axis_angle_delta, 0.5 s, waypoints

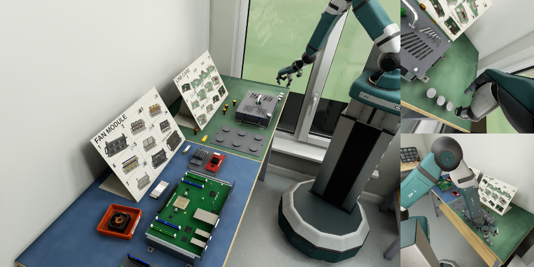R -22 -489 80, -21 -2 -98, 10 -99 0, 22, tips 15 21 124, 15 72 125, 7 44 75. Base. Camera 1377 136 832, -57 -54 -62, -69 73 0

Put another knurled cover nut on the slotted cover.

position: -1.4 -0.4 -7.3; rotation: 0.06 0.93 -0.36 0.9; gripper: 2.1; thumb: 0.0 0.0 0.0; index: 0.0 0.0 0.0; middle: 0.0 0.0 0.0
base: 0.0 0.0 0.0
